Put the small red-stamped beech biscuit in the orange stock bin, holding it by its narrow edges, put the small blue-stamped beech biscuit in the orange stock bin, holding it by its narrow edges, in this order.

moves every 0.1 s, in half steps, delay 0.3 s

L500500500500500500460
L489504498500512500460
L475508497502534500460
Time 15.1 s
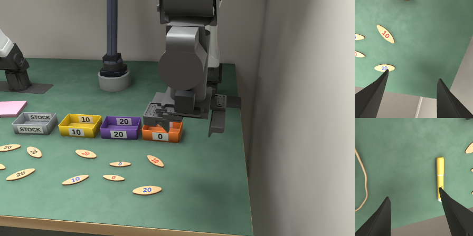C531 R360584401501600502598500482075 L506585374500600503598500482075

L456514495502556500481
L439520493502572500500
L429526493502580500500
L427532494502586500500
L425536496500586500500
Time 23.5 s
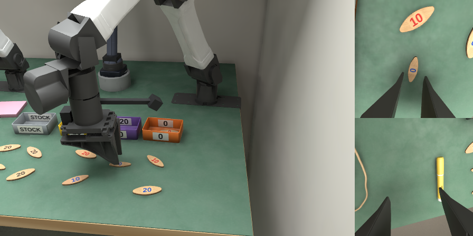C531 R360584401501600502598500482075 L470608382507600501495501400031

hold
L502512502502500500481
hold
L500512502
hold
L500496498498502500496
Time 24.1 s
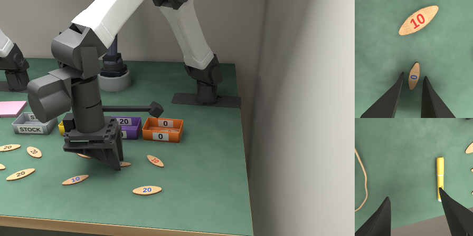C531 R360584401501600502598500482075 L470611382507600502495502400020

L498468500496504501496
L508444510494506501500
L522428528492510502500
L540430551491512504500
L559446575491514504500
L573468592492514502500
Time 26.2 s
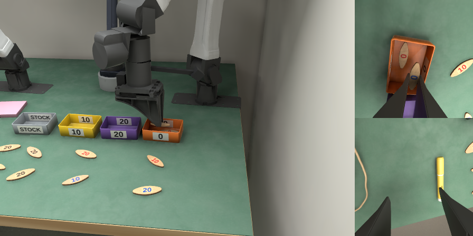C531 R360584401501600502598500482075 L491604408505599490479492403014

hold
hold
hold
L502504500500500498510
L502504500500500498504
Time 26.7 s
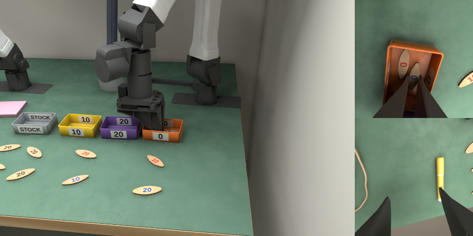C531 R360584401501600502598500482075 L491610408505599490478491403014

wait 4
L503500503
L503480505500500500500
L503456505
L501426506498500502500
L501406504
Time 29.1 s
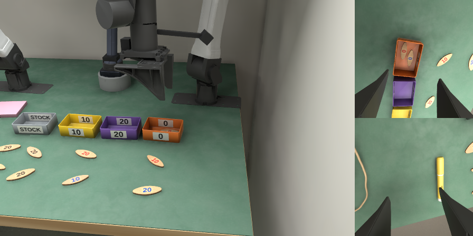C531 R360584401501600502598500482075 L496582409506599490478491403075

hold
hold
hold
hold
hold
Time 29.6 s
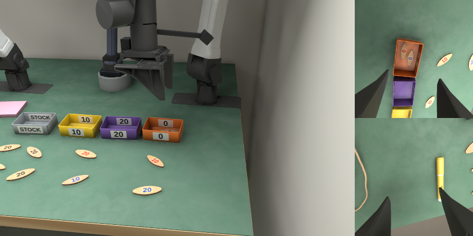C531 R360584401501600502598500482075 L496582409506599490478491403075

done
